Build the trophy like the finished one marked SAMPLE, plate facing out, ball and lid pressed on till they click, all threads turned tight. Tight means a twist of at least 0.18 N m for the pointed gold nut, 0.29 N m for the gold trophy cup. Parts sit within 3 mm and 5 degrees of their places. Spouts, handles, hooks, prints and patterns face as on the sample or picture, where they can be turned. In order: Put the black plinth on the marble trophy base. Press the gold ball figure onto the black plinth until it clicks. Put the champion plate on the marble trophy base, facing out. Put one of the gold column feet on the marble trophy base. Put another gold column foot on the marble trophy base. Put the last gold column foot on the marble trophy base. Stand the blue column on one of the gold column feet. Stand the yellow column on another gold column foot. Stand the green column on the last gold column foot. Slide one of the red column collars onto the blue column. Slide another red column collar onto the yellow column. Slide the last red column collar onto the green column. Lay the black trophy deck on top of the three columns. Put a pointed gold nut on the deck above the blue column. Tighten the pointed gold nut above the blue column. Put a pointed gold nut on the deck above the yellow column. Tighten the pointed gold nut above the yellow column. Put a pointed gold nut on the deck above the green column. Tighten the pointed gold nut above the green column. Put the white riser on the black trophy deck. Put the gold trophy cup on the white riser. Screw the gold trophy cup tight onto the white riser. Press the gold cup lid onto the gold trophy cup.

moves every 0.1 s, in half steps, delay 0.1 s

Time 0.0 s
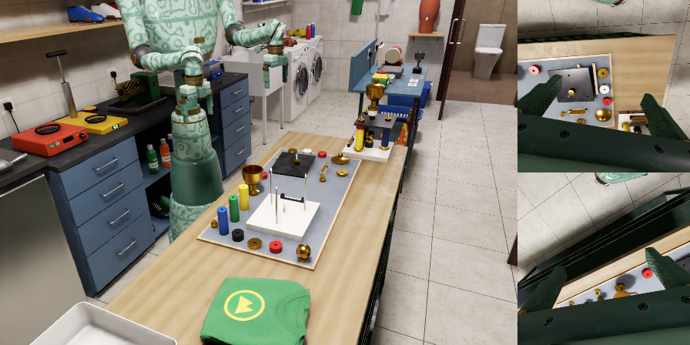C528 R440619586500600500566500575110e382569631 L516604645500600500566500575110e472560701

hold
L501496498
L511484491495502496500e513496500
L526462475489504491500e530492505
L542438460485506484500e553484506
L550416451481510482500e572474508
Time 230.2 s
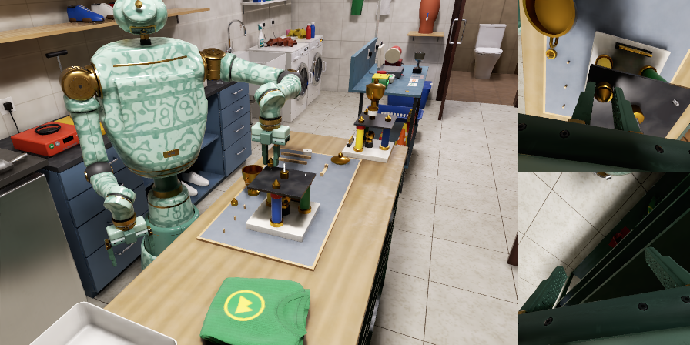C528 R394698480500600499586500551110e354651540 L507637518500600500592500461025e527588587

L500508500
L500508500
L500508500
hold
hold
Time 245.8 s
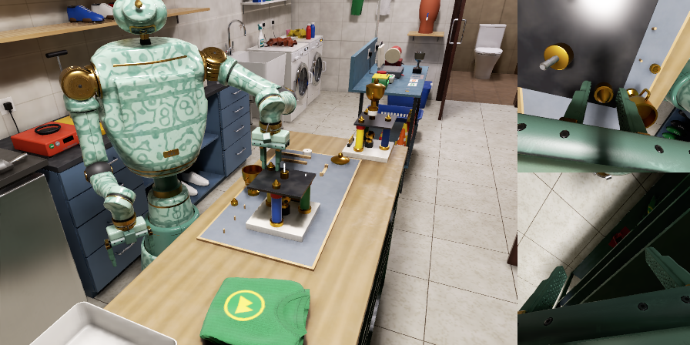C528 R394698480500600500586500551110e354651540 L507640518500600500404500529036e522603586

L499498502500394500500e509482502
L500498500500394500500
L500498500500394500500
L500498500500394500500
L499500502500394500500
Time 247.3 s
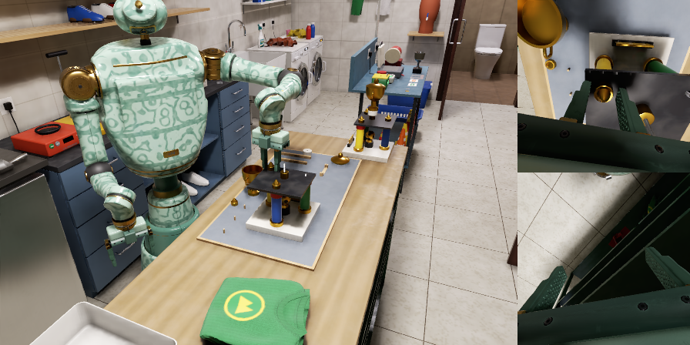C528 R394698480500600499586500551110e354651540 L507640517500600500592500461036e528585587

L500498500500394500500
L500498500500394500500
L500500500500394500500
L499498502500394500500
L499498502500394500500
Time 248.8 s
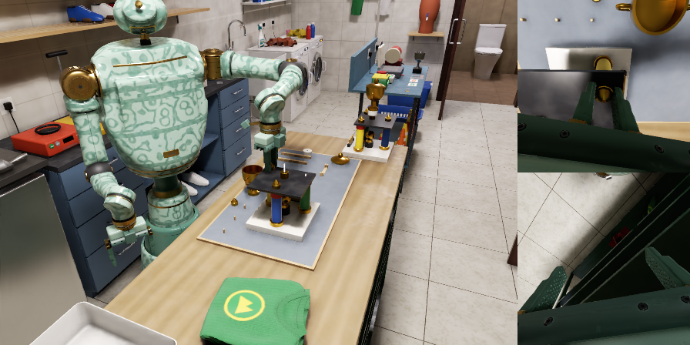C528 R394698480500600500586500551110e354652540 L507640518500600500575500566023e528579587

L500498500500610500500
L500498500500610500500
L500500500500610500500e497528503
L500500500500610500500
L500500500500610500500
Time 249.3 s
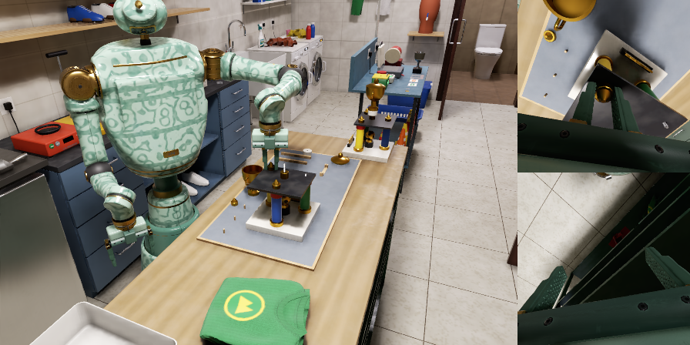C528 R394698480500600500586500551110e354651540 L507640518500600500598500482023e528584587

L500500500502610501500
L500500500502608501500
L500500500500610500500
L500500500500610500500
L500500500500610500500
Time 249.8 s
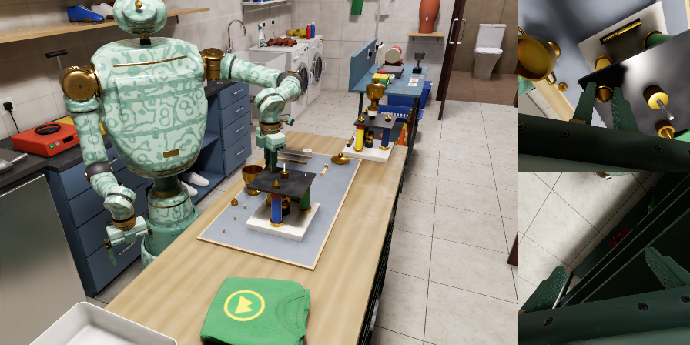C528 R394698480500600499586500551110e354651540 L507640518500600500537500407023e527590587

L500500500500610500500
L500500500500610500500
L500500500500610500500e491528498
L500500500502610501500
L500500500500610500500
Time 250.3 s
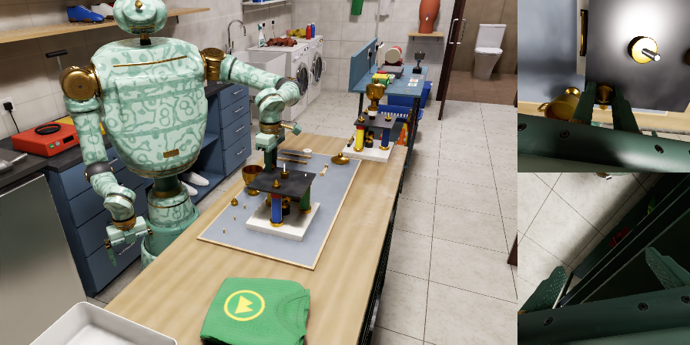C528 R394698480500600499586500551110e354652540 L507640518500600500433500426023e525597587

L500500500500610500500
L500500500500610500500
L499500502500610500500e487528497
L499500502500610500500
L499500502500610500500
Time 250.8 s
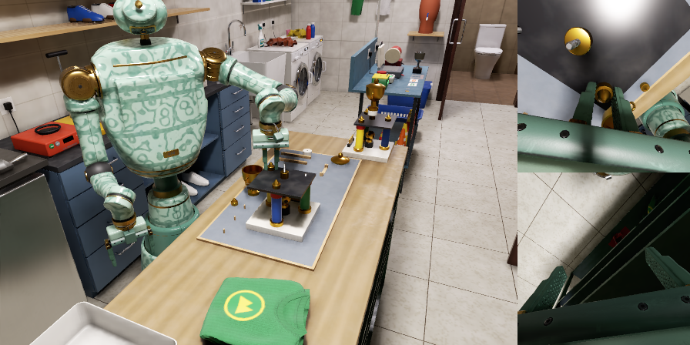C528 R394698480500600500586500551110e354651540 L507640518500600500402500517023e522603586

L499500502500608500500
L499500502500602500500
L499500502500566500500
hold
hold
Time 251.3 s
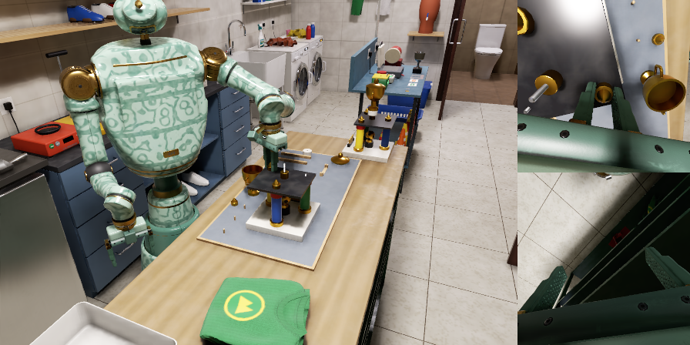C528 R394698480500600500586500551110e354651540 L507640518500600500443500582023e520607586

hold
L499500502500456500513e503496500
L499500502500414500500
L500498500500394500500
L500498500500392500500
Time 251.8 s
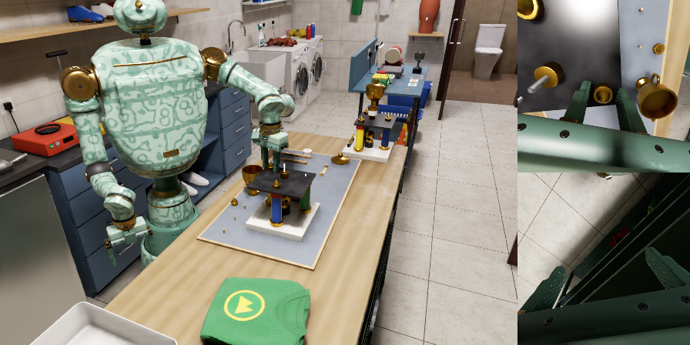C528 R394698480500600499586500551110e354651540 L507640518500600500416500554036e522604586

L500500500500394500500
L500498500500394500500e509480505
L500498500500394500500
L499498502500394500500
L499500502500394500500
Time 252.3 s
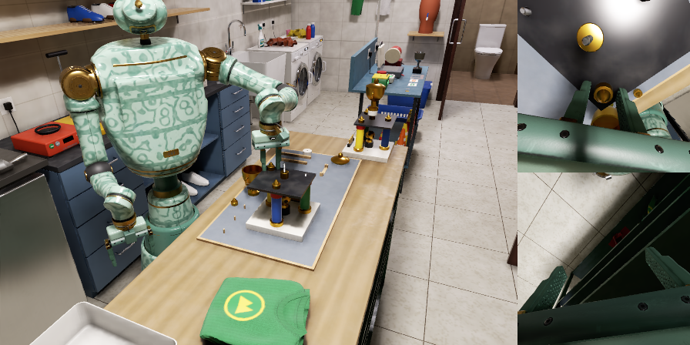C528 R394698480500600500586500551110e354651540 L507640517500600500405500469036e524599587

L500498500498394499500
L500498500500394500500
L499498502500394500500
L500500500500394500500
L500498500500396500500e504486501
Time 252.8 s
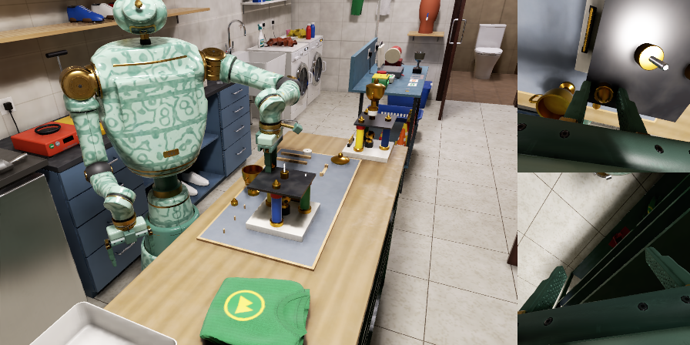C528 R394698480500600499586500551110e354651540 L507640518500600500473500404036e526593587

L500498500500394500500
L499498502500394500500
L499500502500394500500
L499500502500394500500
L500498500500394500500
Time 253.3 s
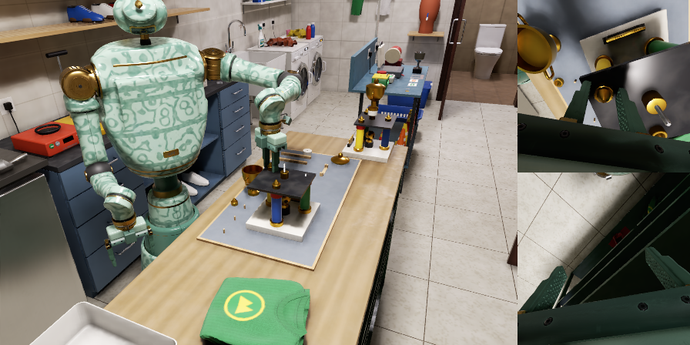C528 R394698480500600499586500551110e354651540 L507640518500600500572500430036e527587587

L500498500500394500500
L500500500500394500500
L499500502500394500500
L499498502500394500500
L500498500500394500500
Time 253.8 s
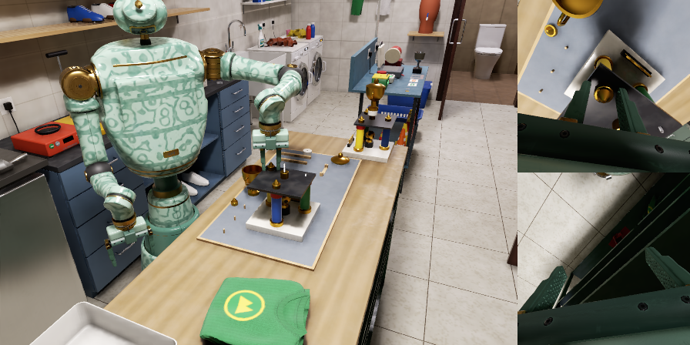C528 R394698480500600499586500551110e354651540 L507640518500600500598500520036e528581587

L500498500499394502500
L500498500499394502500
L500498503500394500500
L500498500500398500500
L498500499500414500500
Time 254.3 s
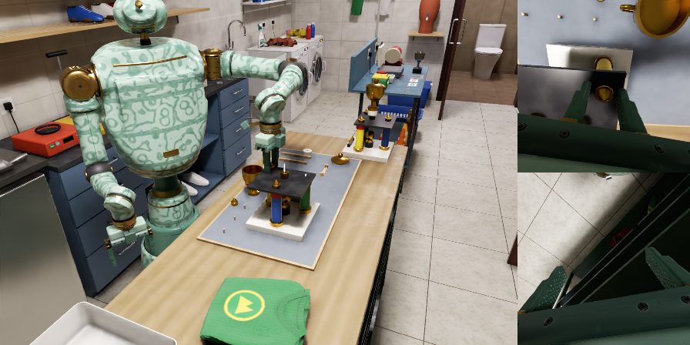C528 R394698480500600499586500551110e354651540 L507640518500600500538500592036e528576587

L499500502500444500476
L499500502500512500500
L500498500500574500500
L500498500500604500500
L500498500500610500500
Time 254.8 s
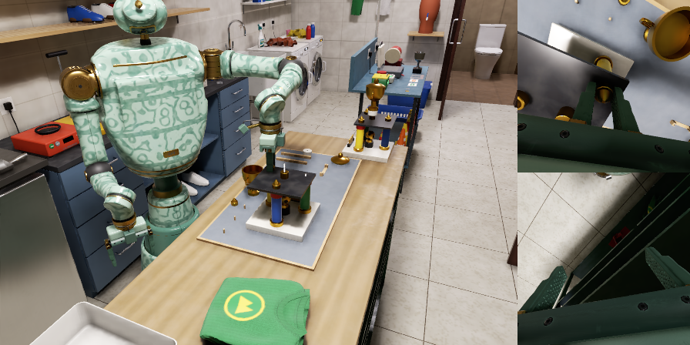C528 R394698480500600499586500551110e354651540 L507640518500600500540500591023e528577587

L500498500500612500500
L500498500500610500500
L500498500500610500500e499526504
L500500500500610500500
L500500500500610500500
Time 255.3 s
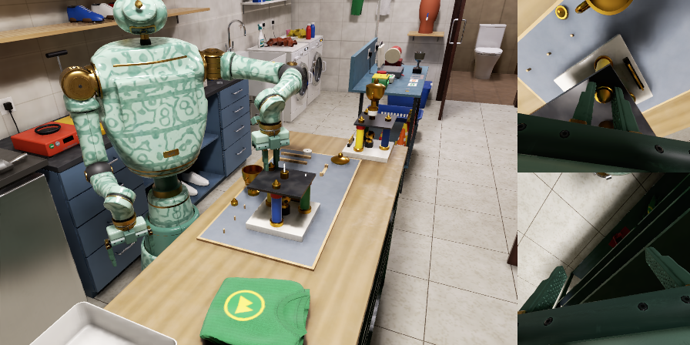C528 R394698480500600500586500551110e354651540 L507640518500600500597500523023e528582587

L500500500500610500500
L500500500500610500500
L500500500500610500500
L500500500500610500500
L500500500500610500500
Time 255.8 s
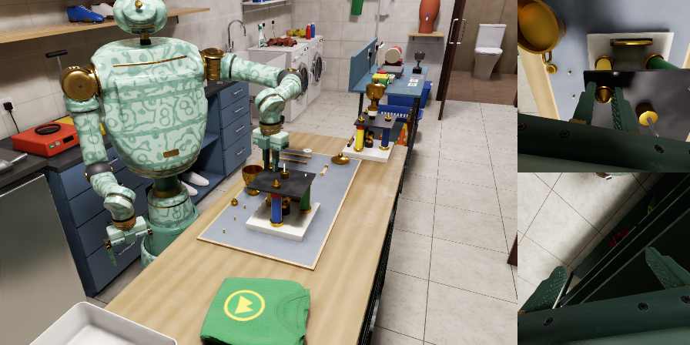C528 R394698480500600499586500551110e354651540 L507640518500600500564500423023e527588587

L500500500500610500500
L500500500500608500500
L499500502500610500500e493526499
L499500502500610500500
L499500502500610500500
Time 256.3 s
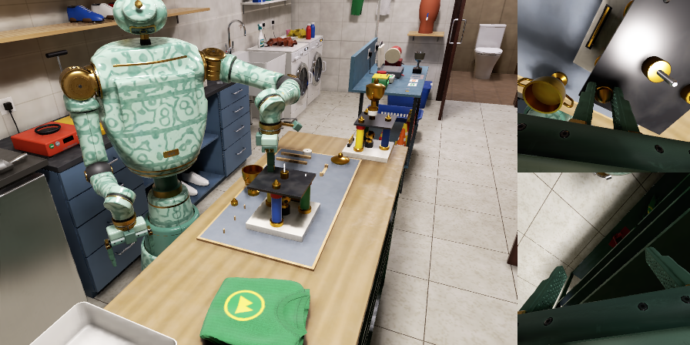C528 R394698480500600500586500551110e354651540 L507640518500600500479500402023e526593588

L499500502500610500500
L499500502500610500500
L499500502500610500500
L499500502500610500500e488528495
L499500502500610500500
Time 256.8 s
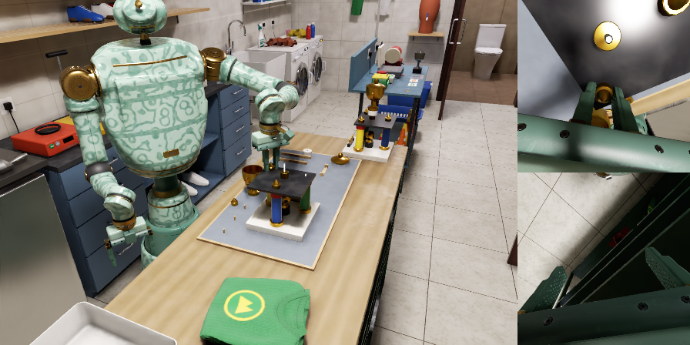C528 R394698480500600500586500551110e354651540 L507640518500600500403500476023e524600587

L499500502500610500500
L499500502500610500500
L499500502500610500500e484528494
L499500502500604500500
L499500502500566500500
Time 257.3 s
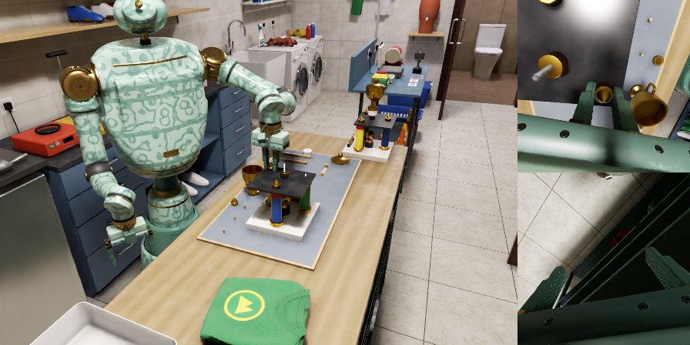C528 R394698480500600500586500551110e354651540 L507640518500600500421500561023e521605586

L499500502500526500500
L499500502500498500500
hold
hold
hold
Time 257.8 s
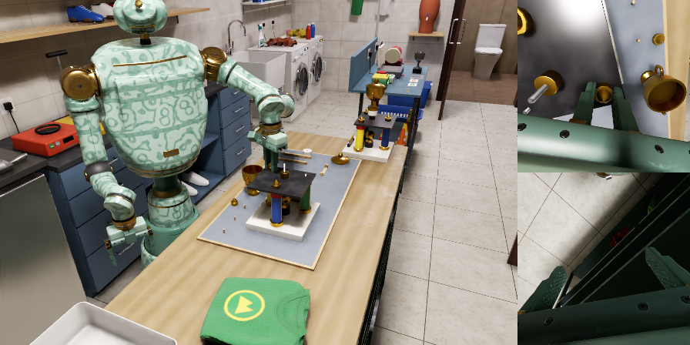C528 R394698480500600500586500551110e354651540 L507640518500600500440500580023e520607586

hold
L499498502500476500513
L499496502500450500500
L500494500500422500500
L500496500500402500500
L500498500500394500500
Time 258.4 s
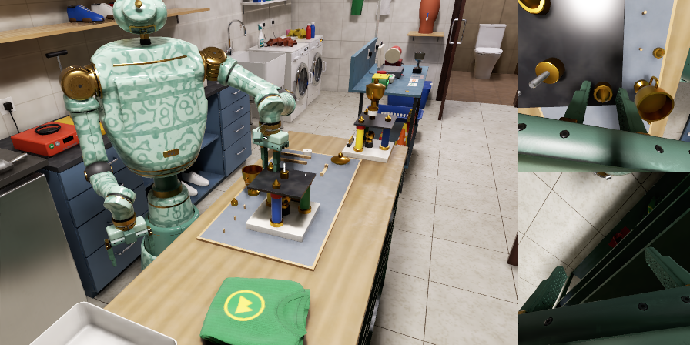C528 R394698480500600499586500551110e354651540 L507640518500600500413500549036e522603586

L502498501500396500500e509480502
L500498500500414500500
L500500500500444500476
L500500500500510500500
L499498502500572500500
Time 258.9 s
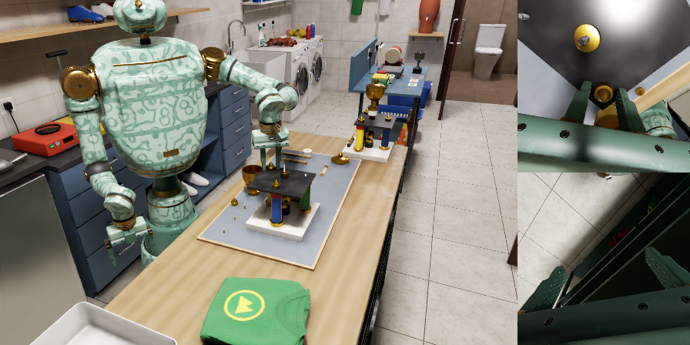C528 R394698480500600499586500551110e354651540 L507640517500600500402500481025e524599587

L499498502500602500500
L500500500500608500500
L500500500500608500500e485530496
L499500502500486500500
hold
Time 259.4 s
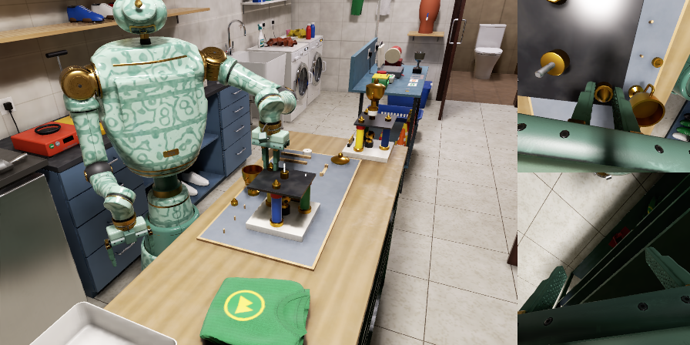C528 R394698480500600499586500551110e354651540 L507640518500600500418500558025e521604586

hold
hold
hold
L499498502500500500513
hold
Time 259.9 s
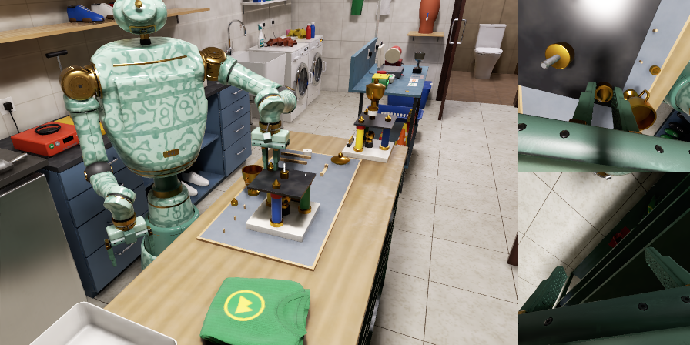C528 R394698480500600500586500551110e354651540 L507640518500600500406500535023e522602586

hold
hold
L500498500
L500482500
L499462502500498500505
L489446504500482500500
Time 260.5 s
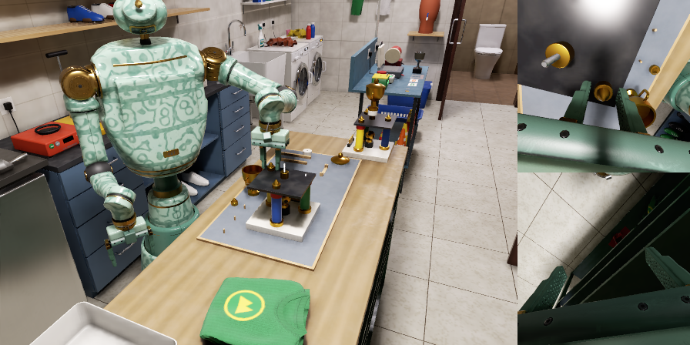C528 R394698480500600500586500551110e354651540 L507637518500600500406500535041e523599586

L479444506500464500500
L471464509500448500500
L466490513500440500500
L463508513500436500500
L464516511500436500500
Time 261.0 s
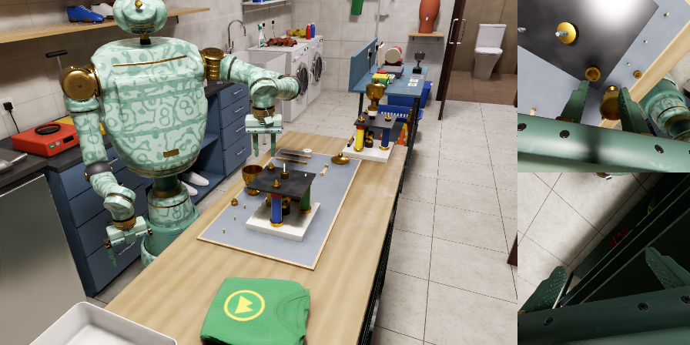C528 R394698480500600500586500551110e354651540 L500629520500600500400500495041e526590586

L464520511500436500500
L463520513500436500500
L463520513500436500500
L463520513499436502500
L464520511499436502500
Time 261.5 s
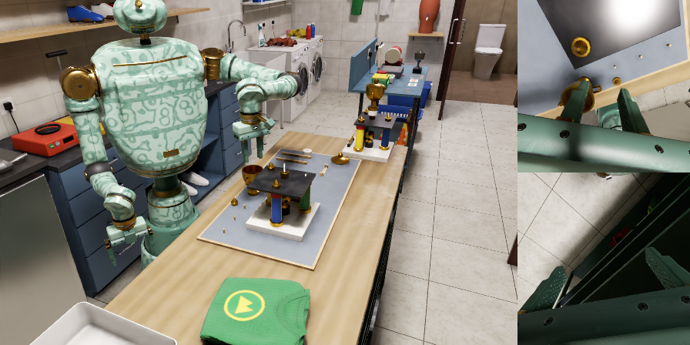C528 R394698480500600499586500551110e354651540 L491634523501600500417501445041e526589585

L466520513500436500500
L464522511500436500500e495504490
L464524511500436500500e493506489
L463530513500436500500e493508489
L463536513500436500500e494514492
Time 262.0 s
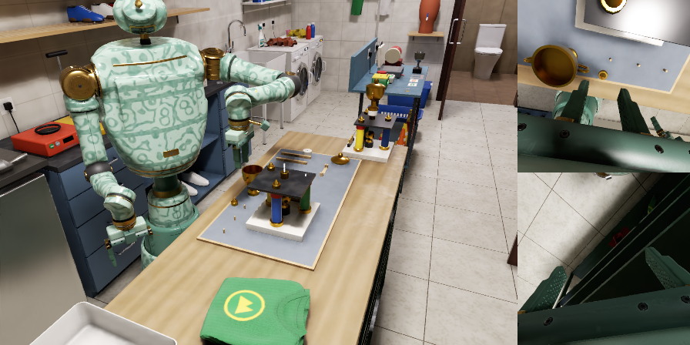C528 R394698480500600500586500551110e354651540 L481641526500600500467500406041e525589583

L466558513500438500500
L470578511500444500500
L481590507500464500500
L492588504
L499568502499498502500
